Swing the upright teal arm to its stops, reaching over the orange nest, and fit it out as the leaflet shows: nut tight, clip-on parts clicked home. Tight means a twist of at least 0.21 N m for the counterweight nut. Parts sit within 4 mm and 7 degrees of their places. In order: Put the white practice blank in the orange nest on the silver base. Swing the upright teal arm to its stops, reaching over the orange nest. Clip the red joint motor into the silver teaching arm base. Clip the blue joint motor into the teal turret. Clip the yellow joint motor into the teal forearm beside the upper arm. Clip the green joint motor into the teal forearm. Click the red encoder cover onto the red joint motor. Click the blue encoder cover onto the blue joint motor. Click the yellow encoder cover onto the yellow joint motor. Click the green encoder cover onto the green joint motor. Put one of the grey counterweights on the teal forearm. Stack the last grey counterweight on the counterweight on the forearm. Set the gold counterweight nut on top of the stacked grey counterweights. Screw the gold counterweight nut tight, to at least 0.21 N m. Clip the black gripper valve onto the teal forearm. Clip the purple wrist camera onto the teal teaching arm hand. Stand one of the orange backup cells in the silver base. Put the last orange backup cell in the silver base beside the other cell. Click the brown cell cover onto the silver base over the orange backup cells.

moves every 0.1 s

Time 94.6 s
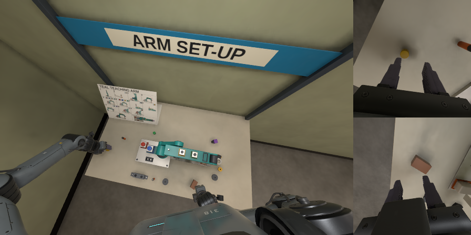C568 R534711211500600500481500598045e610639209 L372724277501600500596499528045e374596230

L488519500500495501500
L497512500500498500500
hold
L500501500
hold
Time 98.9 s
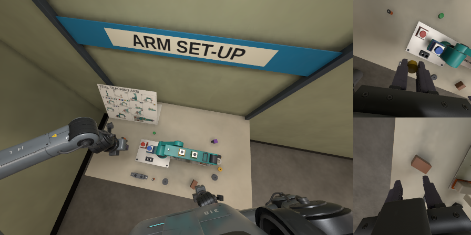C568 R534711211500600500481500598045e610639209 L432665272500600501600500505021e372570239

L551464495499506500500e534456546
L553468495499506500500e539465544
L555472496499506500500e545468542
L558477495499506500500e551469540
L560483495499506500500e555477537
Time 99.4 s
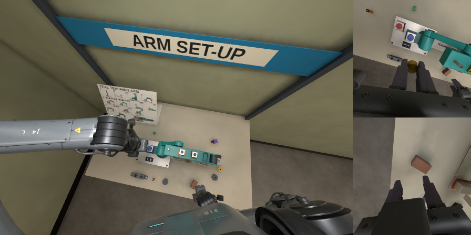C568 R534711211500600500481500598045e610639210 L462648269499600500600501494021e395550263

L561489495499506500500
L562494495500505499500
L562499495500505499500
L560502495500505499500e565491516
L552506495500504500500e559490510
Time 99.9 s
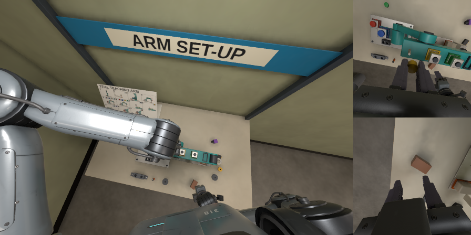C568 R534711211500600500481500598045e610639210 L496645266500600500599500484021e430546277

L541509497500503500500e546500506
L525511498
L510511500
L502507500
L500502500
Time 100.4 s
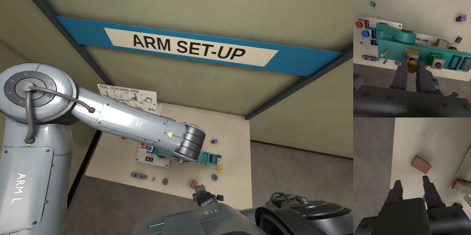C568 R534711211500600500481500598045e610639210 L508650265499600500598500481021e444548279

hold
hold
L500504500
L500508500
L500508500
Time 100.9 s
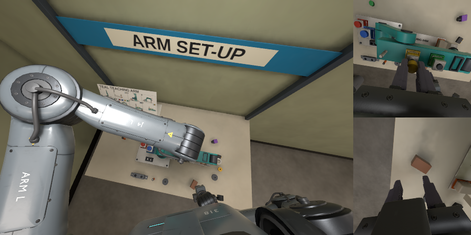C568 R534711211500600500481500598045e610639210 L508653265500600500598500481021e444549280

L500506500
L499506500
L499507500
L500505500
L500503500
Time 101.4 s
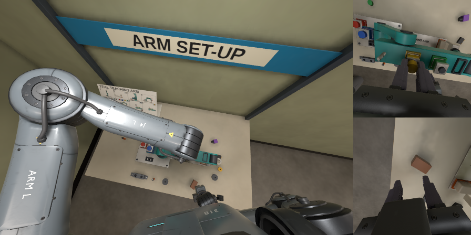C568 R534711211500600500481500598045e610639210 L508656265500600500598500481021e445551280

L500503500
L500503501
L500504501
L500505501
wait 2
L500502501
L500501501
L500500501
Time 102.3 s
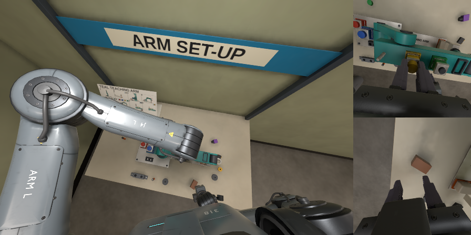C568 R534711211500600500481500598045e610639210 L508656265500600500598500481021e445552280

L500499501
L500498501
hold
hold
hold
hold
L500498501500500500515
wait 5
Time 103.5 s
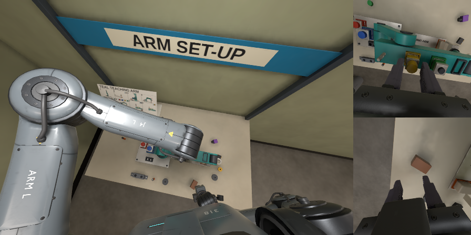C568 R534711211500600500481500598045e610639210 L508655266500600500598500481036e445551280

L500495499
L500487499
L492479506500501499509
L480474517501503499500
L467481527503505498500
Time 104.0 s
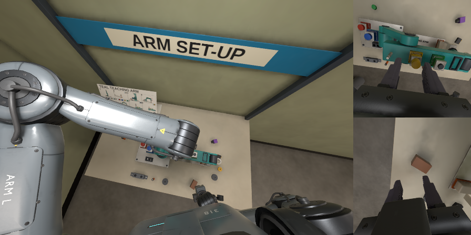C568 R534711211500600500481500598045e610639210 L503647269501600500598499479045e438545279

L460498534503507497500
L459518535503508498500e457507492
L463534532504508498500e465515494
L468544528505508497500e472525496
L472549524505508497500e476530497
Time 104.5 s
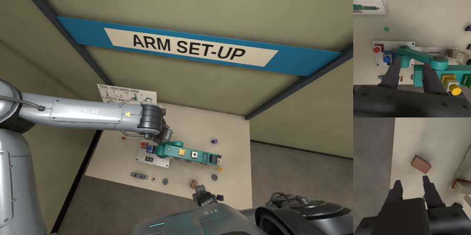C568 R534711211500600500481500598045e611639209 L483658287506600507594496465045e416551275

L475552522505509497500e481533497
L477554521506509497500e481536495
L477554521506509497500e478544491
L478554520506509497500e479548488
L479554519506508498500e480552484
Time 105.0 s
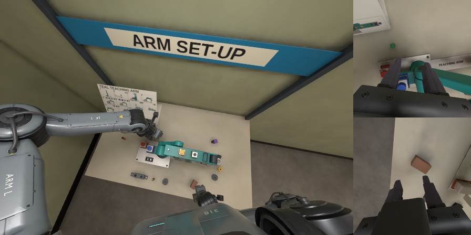C568 R534711211500600500481500598045e610639210 L470687298513598515586496449045e405572271

L479555519506508498500e484551482
L479556519506508498500e492545484
L480555519505507498500e499542486
L484552515505506498500e505538489
L489545512504505498500e510532492
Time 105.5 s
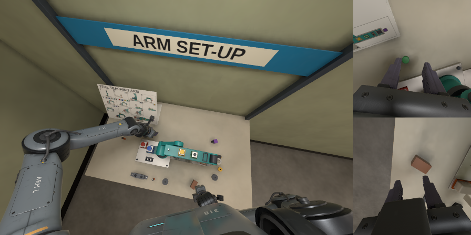C568 R534711211500600500481500598045e610639210 L458718308519596521578499437045e402597263

L494534508503503499500e510527493
L499522504e506520493
L500512501501501500500e503512495
L501504501
hold
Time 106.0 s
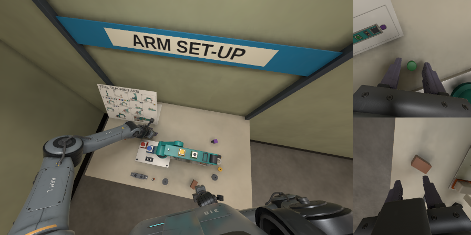C568 R534711211500600500481500598045e610639210 L456729310520595523575500434045e405606261

hold
hold
L500504500
L501508500
L501511499
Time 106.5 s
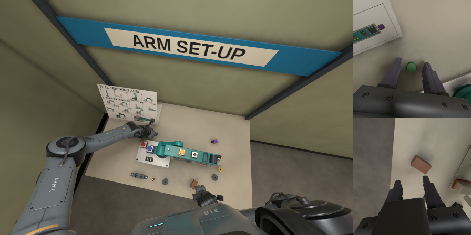C568 R534711211500600500481500598045e610639210 L457731310520595523575500434045e407607260

L500512499
L500510500
L500506500
L500503500
hold
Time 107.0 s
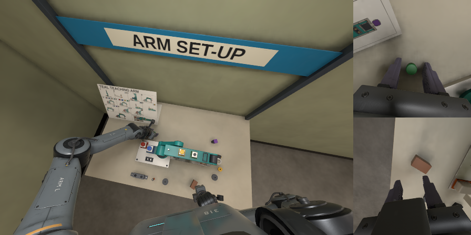C568 R534711211500600500481500598045e610639210 L457735310520595523575500434045e409610260

hold
L500499500500499499465
hold
L500500500500500500500
hold
hold
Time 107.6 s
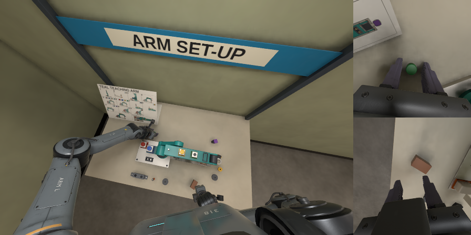C568 R534711211500600500481500598045e610639210 L457735310521595523576500435034e409610260

hold
hold
hold
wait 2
L500492500
L501481499500501500500
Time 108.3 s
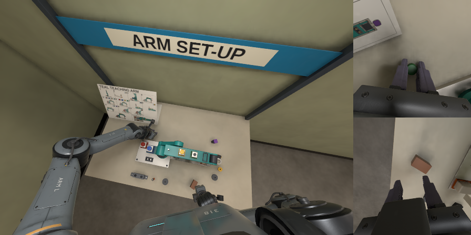C568 R534711211500600500481500598045e610639210 L457734310521595523576500435021e408609260

L504465497500504501500
L510453493499508501500
L517447489499511501500
L522446485499512501500
L525447482499513501500e494465509
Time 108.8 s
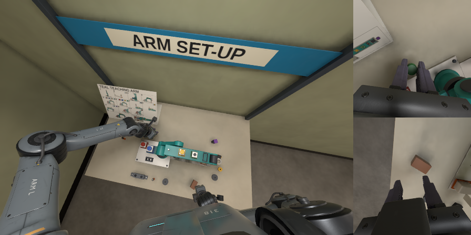C568 R534711211500600500481500598045e610639210 L464709305522595520565501424021e399593262

L527449481498514501500
L528450480498515501500
L529449480499516501500
L529449480499517501500
L529450480499517500500
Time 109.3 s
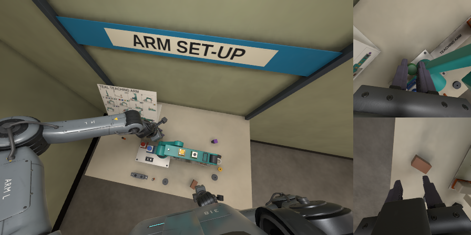C568 R534711211500600500481500598045e610639209 L479680294525596512540501408021e400576267

L530451479499517500500
L530451478499516500500e516467510
L533452477499516499500
L535455476499516499500
L538461473499516499500
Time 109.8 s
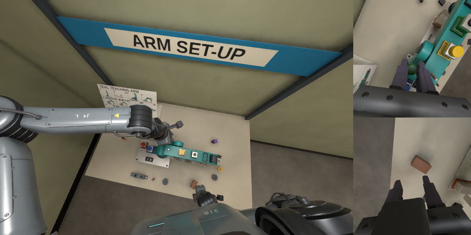C568 R534711211500600500481500598045e610639209 L496654282528596503511500401021e408559272

L542468471500515499500
L546480469500513499500
L547492468500512498500
L543501471500510498500
L534508477500508499500e537504508
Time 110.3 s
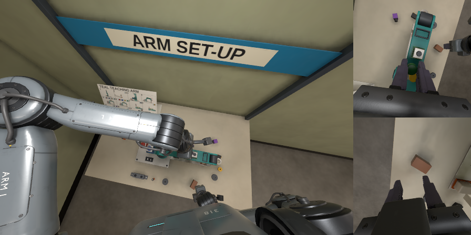C568 R534711211500600500481500598045e610639209 L520645266530595496486500401021e430555279

Re500500500 L520511486500505499500
L507511495
L501507499
L500503500
hold
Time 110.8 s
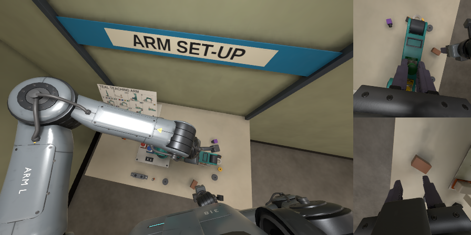C568 R534711211500600500481500598045e610639210 L525650262531595495482500402021e436558281

hold
L499504500
L499508500
L500508500
L500507500
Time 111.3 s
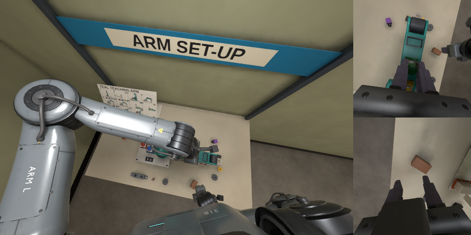C568 R534711211500600500481500598045e610639209 L525652262531595495482500402021e436559281

L500507501
L500507500
L500505500
L500503500
L500503500
L500504500
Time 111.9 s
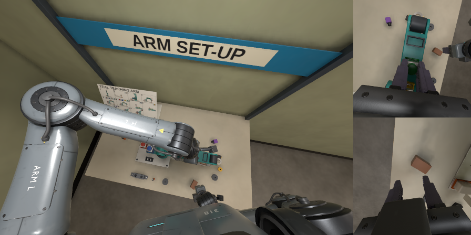C568 R534711211500600500481500598045e610639209 L525655262531595495482500402021e437562281

L500505500
L500506501
hold
L500506501500500500500
hold
hold
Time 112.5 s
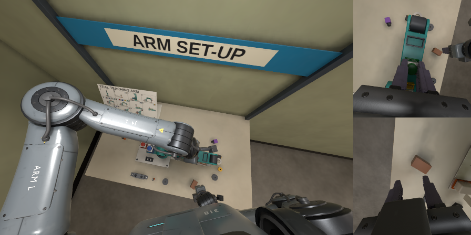C568 R534711211500600500481500598045e610639209 L525655262531595494482500402021e436562281

L500504500
L500502500
L500501500
L500500500
L500499500
hold
hold
L500498500
hold
hold
L500498500500500500515
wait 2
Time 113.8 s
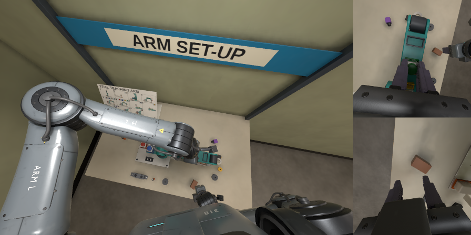C568 R534711211500600500481500598045e610639210 L525655262531595494482500402021e436562281

hold
hold
hold
L499496500
L497488501
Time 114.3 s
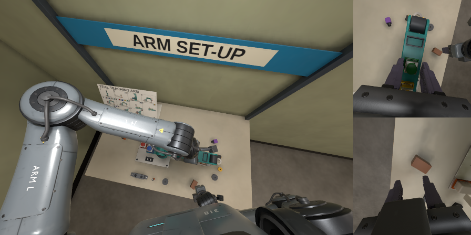C568 R534711211500600500481500598045e610639209 L525654262531595494482500402036e436561281

L489480496500499501528
L478474485499497502500
L469482474499495503500
L463503467499494504500
L464524465498493505500
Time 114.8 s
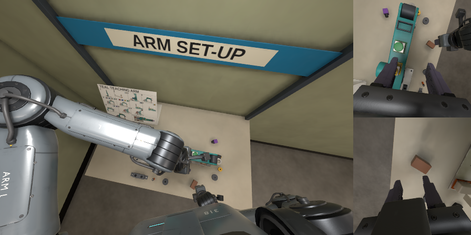C568 R534711211500600500481500598045e611639209 L512646252527596495488499401064e428555279

L469539469498492506500
L475547475499492506500e508531504
L478551478499492506500e511536503
L479553480499492506500
L480554481500491506500
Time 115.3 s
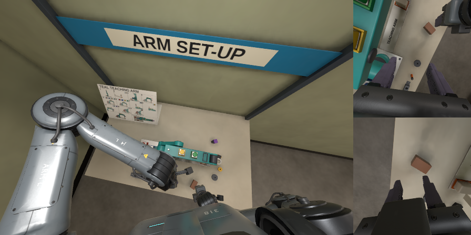C568 R534711211500600500481500598045e610639210 L499669239518598496503496400064e430574280

L481554483500491506500
L481554483500492505500
L481555483500492505500e487557480
L482555483500491505500e472569465
L482555483501492505500e465568454
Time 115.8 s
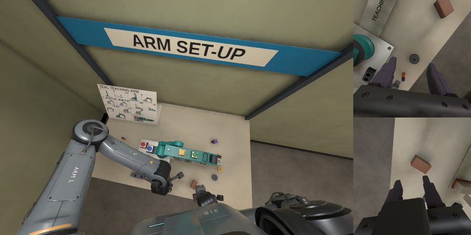C568 R534711211500600500481500598045e610639210 L488702228508600498521496402064e425604270

L482555484501493505500e470556452
L485551486501493504500e479541459
L489544491501495503500e486529467
L493533495501497502500e491519476
L497521498e497510487
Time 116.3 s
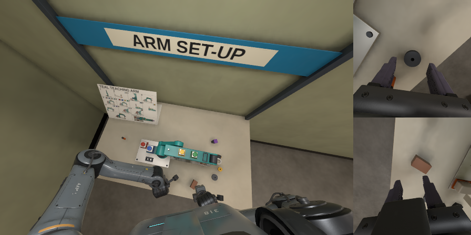C568 R534711211500600500481500598045e610639209 L480728222500600500532500405064e415626250

L500511500500499500500e500504496
Le501501500
L500501500
hold
hold
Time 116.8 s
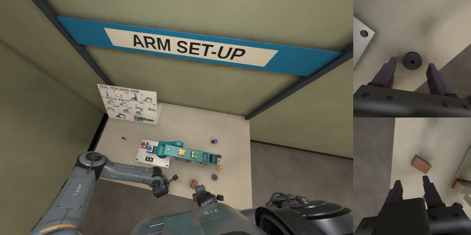C568 R534711211500600500481500598045e610639209 L480731222500600500532500405064e415627249

L502505501
L503510501e500506493
L502511500e497507490
L499509499e497505492
L500504500e498503496
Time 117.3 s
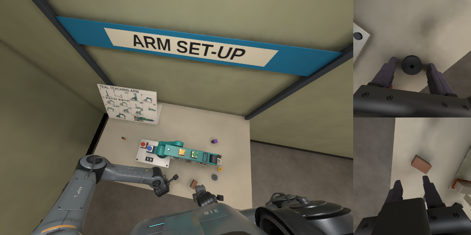C568 R534711211500600500481500598045e610639209 L481736222500600499532500405064e415629246

L501501501
hold
L500500500500500500465
hold
hold
hold
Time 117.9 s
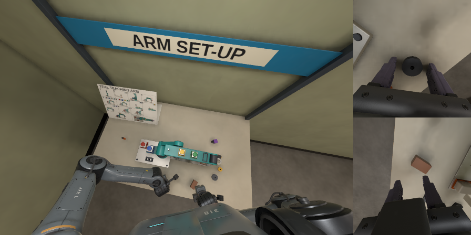C568 R534711211500600500481500598045e610639210 L481736222500600500532500405064e415629245

hold
hold
hold
hold
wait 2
L500491500
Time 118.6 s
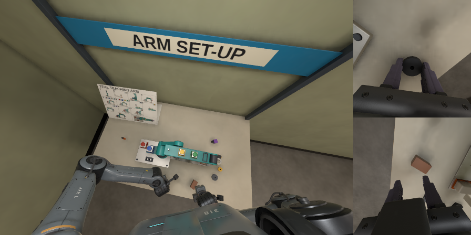C568 R534711211500600500481500598045e610639210 L481736222500600500532500405040e415629245

L500480500
L500464504500502500500
L502450509500505500500
L503442515500507500500
L504441519500508500500e512476531
